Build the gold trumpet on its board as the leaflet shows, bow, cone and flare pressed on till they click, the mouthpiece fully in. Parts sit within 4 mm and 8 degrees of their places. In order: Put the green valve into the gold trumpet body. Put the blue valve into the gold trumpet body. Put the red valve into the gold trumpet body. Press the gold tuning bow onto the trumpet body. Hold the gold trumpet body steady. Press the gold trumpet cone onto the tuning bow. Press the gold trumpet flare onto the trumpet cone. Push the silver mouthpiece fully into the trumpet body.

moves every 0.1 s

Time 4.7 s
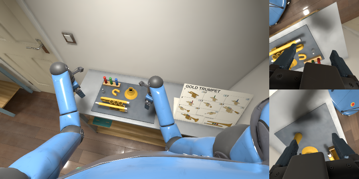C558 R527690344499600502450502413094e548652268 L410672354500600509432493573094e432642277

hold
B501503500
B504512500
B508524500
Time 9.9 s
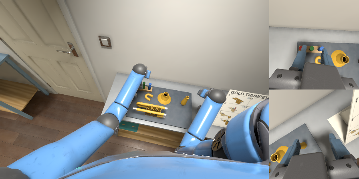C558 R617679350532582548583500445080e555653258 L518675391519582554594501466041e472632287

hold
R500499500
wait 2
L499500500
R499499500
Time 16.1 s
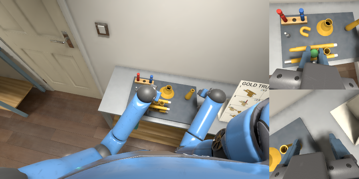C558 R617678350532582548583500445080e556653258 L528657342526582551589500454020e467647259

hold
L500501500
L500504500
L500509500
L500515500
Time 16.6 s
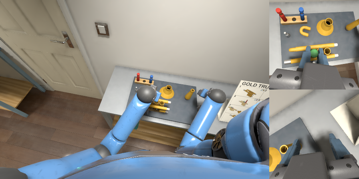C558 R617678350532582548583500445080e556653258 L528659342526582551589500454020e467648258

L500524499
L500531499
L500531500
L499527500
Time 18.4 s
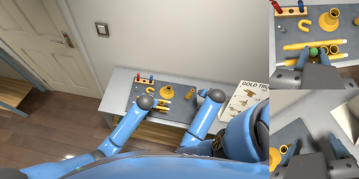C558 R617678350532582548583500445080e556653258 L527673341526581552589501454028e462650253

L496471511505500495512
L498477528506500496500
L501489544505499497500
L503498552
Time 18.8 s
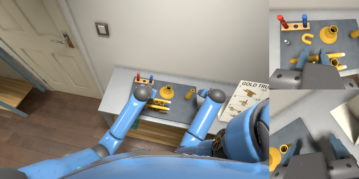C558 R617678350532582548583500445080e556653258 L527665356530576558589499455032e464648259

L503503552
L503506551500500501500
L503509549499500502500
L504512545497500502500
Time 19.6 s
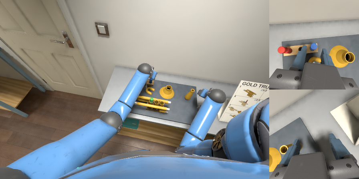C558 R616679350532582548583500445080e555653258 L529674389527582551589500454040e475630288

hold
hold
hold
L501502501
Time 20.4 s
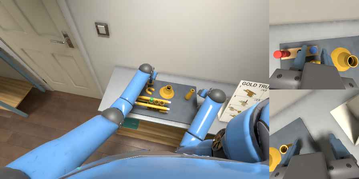C558 R617678350532582548583500445080e556653258 L531678392527582551589500454040e477626291

L504512508500500500476
L503509506
L502506503
L501503501
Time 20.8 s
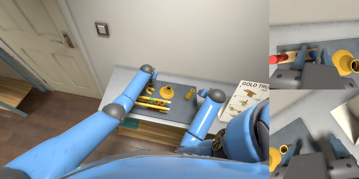C558 R617679350532582548583500445080e556653258 L532682394527582551589500454035e479622295

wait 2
L500499500
hold
L500500500500500500494
hold
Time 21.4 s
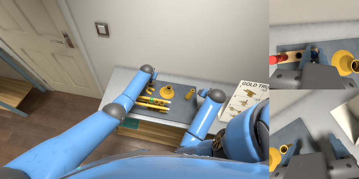C558 R617678350532582548583500445080e556653258 L532682394527582551589500454020e479622295

hold
L500494500
L500488499
L500478497501501499500
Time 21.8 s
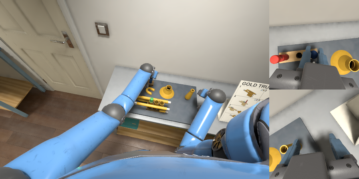C558 R617679350532582548583500445080e556653258 L532679394527582551589500454020e479622294

L501469493502503499500
L502465481504506498500
L504466468505509496500
L504470459504511497500
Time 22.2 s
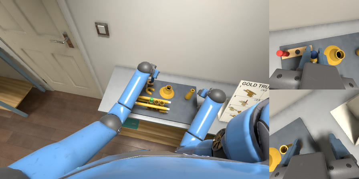C558 R617679350532582548583500445080e556653258 L534664384535577553583500445020e475632286

L505474454502512499500
L505478450501514500500
L505481449500515501500
L506485448499515501500
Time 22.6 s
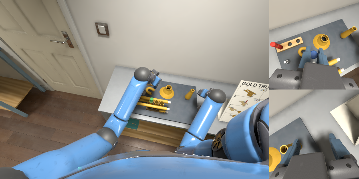C558 R617678350532582548583500445080e556653258 L536654362545577546570501429020e471640274

L505488447498516502500
L504495450497516504500
L504503456495515505500
L502508471496510503500
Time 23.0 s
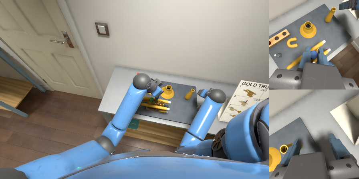C558 R617678350532582548583500445080e556653258 L537653342550581532553501415020e469644267

L501509487498505502500
L501506497499502501500
hold
L500500500
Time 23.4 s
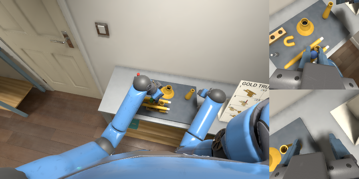C558 R617678350532582548583500445080e556653258 L537655340550582529551500414020e468645266

hold
hold
L500502500
L500504500500500499500
L500509500
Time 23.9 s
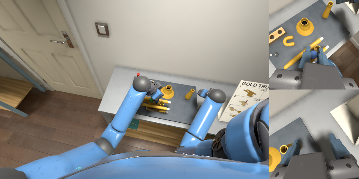C558 R617678350532582548583500445080e556653258 L538656340550581529551500414020e468645265

L500514500
L500523500
L500530500
L500532500
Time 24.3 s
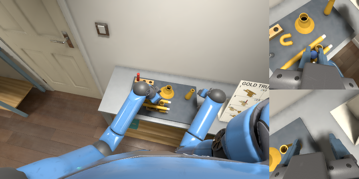C558 R617678350532582548583500445080e556653258 L538668340550582529551500414020e466647262

L500529499
L500519499
L500509500500500500510
L500503500499500500508
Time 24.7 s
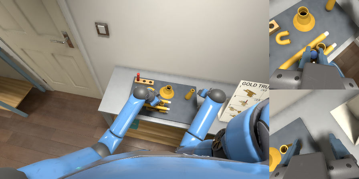C558 R617678350532582548583500445080e556653258 L538675340550581529551499414020e464648260

hold
hold
hold
hold
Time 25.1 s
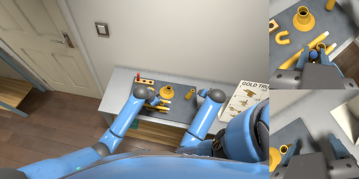C558 R617678350532582548583500445080e556653258 L538675340550582528551499414028e464648260

hold
hold
L497495498
L493490498501499500500
L487482504503497498500
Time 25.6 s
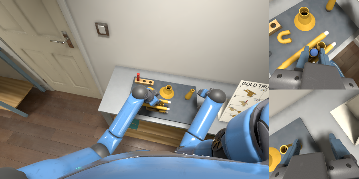C558 R616679350532582548583500445080e555653258 L535672340550581530552500414028e463648259

L481475513505495496512
L476479526506492496500
L473489538505490497500
L473496545503489499500
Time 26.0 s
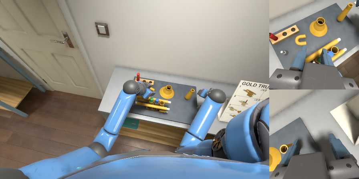C558 R617678350532582548583500445080e556653258 L525664353550576542562503422040e461648261

L474500547501489499500
L475503547500490500500
L476505546500490501500
L477507545499490501500
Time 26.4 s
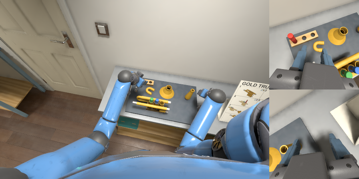C558 R617678350532582548583500445080e556653258 L513666374542576549574503432040e461644271

L477510544498491501500
L480512542496492502500
L484514538495494502500
L490512528495496502500
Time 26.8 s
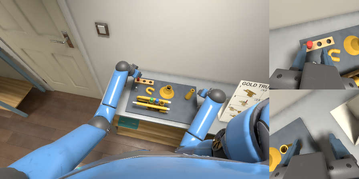C558 R617678350532582548583500445080e556653258 L505672391536580548580500440040e462636285

L495509516496497502500
L499505506
L500501501
hold
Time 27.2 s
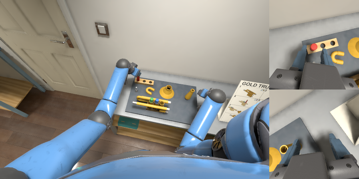C558 R617678350532582548583500445080e556653258 L504674394534582547581500442040e462632290

hold
L501502501
L503505503
L505509505
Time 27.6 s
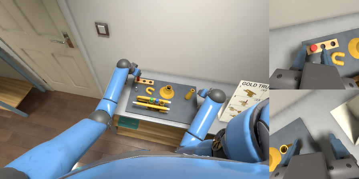C558 R617678350532582548583500445080e556653258 L505675395533582547581500442040e463632291

L506513507
L506513508
L506512508499500500476
L504510505
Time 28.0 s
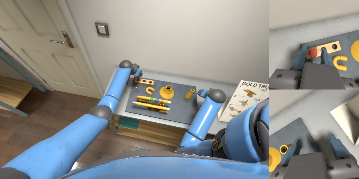C558 R617678350532582548583500445080e556653258 L508681399534582546581500442040e465628295

L503506503
hold
hold
L499500500
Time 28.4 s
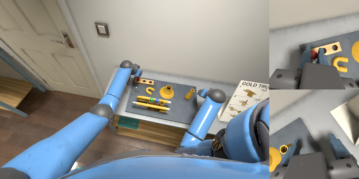C558 R617678350532582548583500445080e556653258 L508682399534582546581500442021e465626296

hold
L500500500500500500494
hold
hold
L500495500
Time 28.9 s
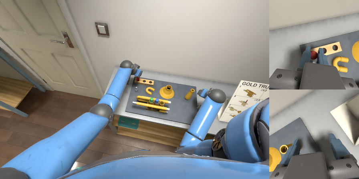C558 R617678350532582548583500445080e556653258 L508682399533582546581500442020e465626296

L500490499
L504481498501501500500
L511474495501502500500
L523472486501504499500
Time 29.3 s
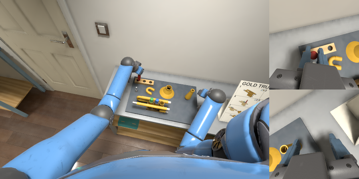C558 R617678350532582548583500445080e556653258 L512673398535582546580500440021e466627295

L533474477502507499500
L536477470502508499500
L535479466502508499500
L533482463501509499500
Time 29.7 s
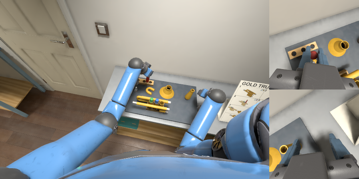C558 R616679350532582548583500445080e555653258 L527663384541580544572501431021e470632288

L531483461501509499500
L529484460500508499500
L528485458500508500500
L527486457500509500500
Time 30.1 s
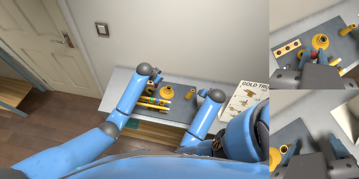C558 R617678350532582548583500445080e556653258 L540656366547579540563502422021e473636280

L525487456499509500500
L521489454499509500500
L517491454499509501500
L504498458498506502500
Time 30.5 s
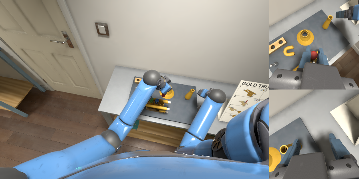C558 R617678350532582548583500445080e556653258 L549652346551580532552501415021e475640272

L492504466498504502500
L491508480498502501500
L495508493
L498505500
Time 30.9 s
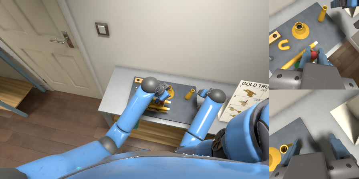C558 R617678350532582548583500445080e556653258 L546655338550582529550500414021e472644266

L499502501
hold
hold
L501501500500500499500
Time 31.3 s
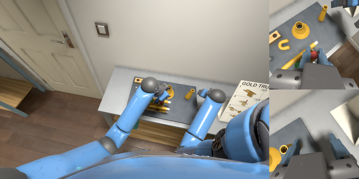C558 R617678350532582548583500445080e555653258 L546655338550581529550500414021e472644266

L501503501499500498500
L501509501499500498500
L500515500
L500524500
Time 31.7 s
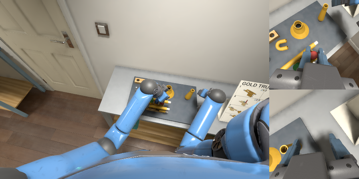C558 R617679350532582548583500445080e556653258 L546660339552581528550498414021e470645265

L500531500
L500531499
L500527499
L500517500
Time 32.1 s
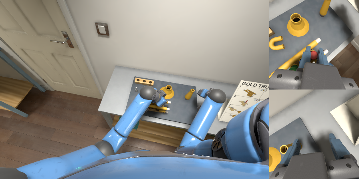C558 R617678350532582548583500445080e556653258 L546673339552581528550498414021e468646262

L500508500500500500510
L500503500500500500508
hold
hold
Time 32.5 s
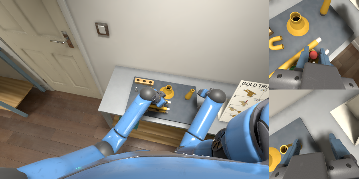C558 R617678350532582548583500445080e556653258 L546674339552581528550498414029e468647261

hold
hold
hold
R496494499499503502500 L497496498
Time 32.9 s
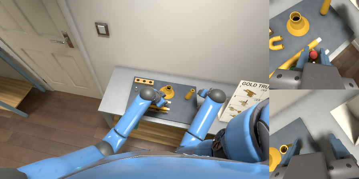C558 R616678350532582547583501444080e556653258 L546674339552581528550498414029e468647261

R491487498499508504500 L494491497501500500500
R480482498499514507500 L489484495503503503500
R468482500498519511500 L485478494505506506505
R458488505498522513500 L483480494508509508500
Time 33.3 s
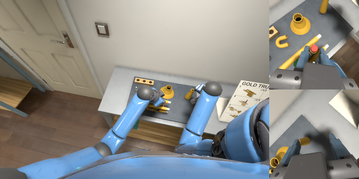C558 R606671350531587538567509426080e556653261 L541667336549582530545506411029e466647260

R453497510498523513500 L481487495509510510500
R452503512498523513500 L479494496509511510500
R452508513498523514500 L478500496509511510500
R452511513497523514500 L478505496509511510500
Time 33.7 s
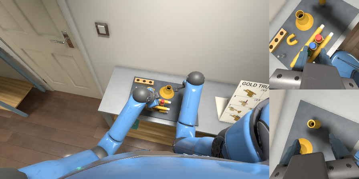C558 R584673355524594525534516407080e556652268 L532665334541584534527525407034e464649257

R452512514497523514500 L478509497509511511500
R452514515498523514500 L478513498510510511500
R453516515498523514500 L480515498510510510500
R453517515498523514500 L481517498509511510500
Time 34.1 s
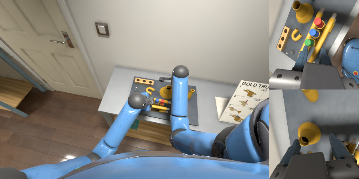C558 R563680361512598515496515401080e554650277 L522671333534585541506541409034e459651251

R454517515498523513500 L483517499509511510500
R455518516499524513500 L486518500509510509500
R456520516499524514500 L489517501508509508500
R459522515498522514500 L492513501506507506500
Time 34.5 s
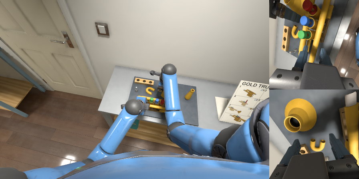C558 R543688368496599510459508409080e551648283 L516678333529584546487552415034e454652245

R463522514498520512500 L495508500504504504500
R474518511499516509500 L497504500
R485513507500510506500 L500501500500500501500
R494507503501505504500
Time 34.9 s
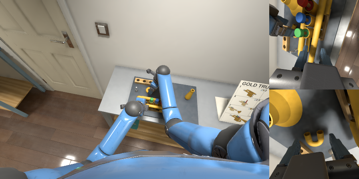C558 R533696372487599509441500419080e549647287 L516680333528583548483553417034e453653244

hold
hold
hold
R500504500
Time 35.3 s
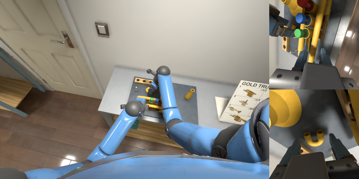C558 R533696372486598510440500420080e549647287 L516680333527584548483553417034e453653244

R499508500
R499513500
R499517501500500500475
R499515501
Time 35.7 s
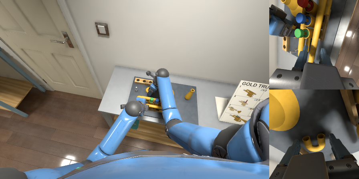C558 R533702372486599510440500420079e549647287 L516680333527584548483553417034e453653244

R499509500
R499504500
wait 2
R500502500500500500493
R500502500500500500504
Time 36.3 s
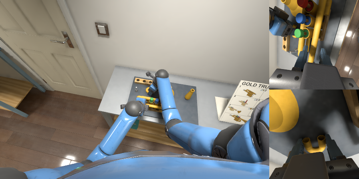C558 R532704372486598511440500420059e549647287 L516680334528583548483553417034e453653244

hold
hold
R500497499500500499500
R501490500501499498500
R507477501509493491500
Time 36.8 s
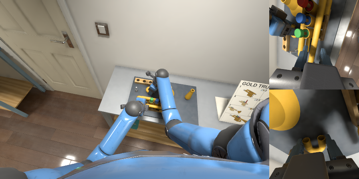C558 R533700372489599513442504418059e549647286 L515680333527584548483553417034e453653244

R515467500518487483500
R523462496522483477500
R528460492521480471500
R534461487518480467500
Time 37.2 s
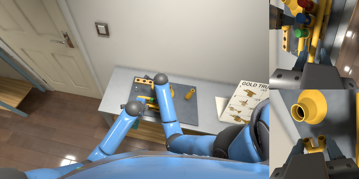C558 R544684370516589544476546415059e549652271 L516680334528583548483553417034e453653244

R538465483513482464500
R539471478507483461500 L500500500
R540475473502484460500
R539481470498486459500
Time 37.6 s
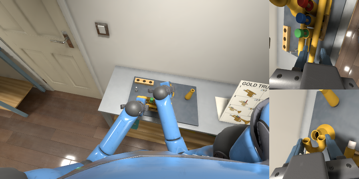C558 R561672360548565559528553420059e552653252 L516680333528584548483553417034e453653244

R537488468494487459500
R534493467489488460500
R531498468486490461500
R527502469483490462500
